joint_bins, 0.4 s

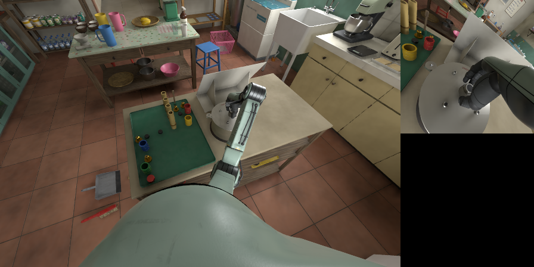R joints 33 34 95 19 -96 -24, 664 -283 927, 1 1 -100, 100 -3 1, 41, tips 19 26 149, 31 87 150, 8 87 150, -13 49 79. Torso joints 573. Base. Head -9 54. Camera 102 -13 1544, 58 -10 -81, -16 -99 0

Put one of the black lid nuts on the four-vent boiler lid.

108 123 152 123 112 141 106 128 127 128 128 128 128 128 129 128 128 128 128 128 128 128 128 128 128
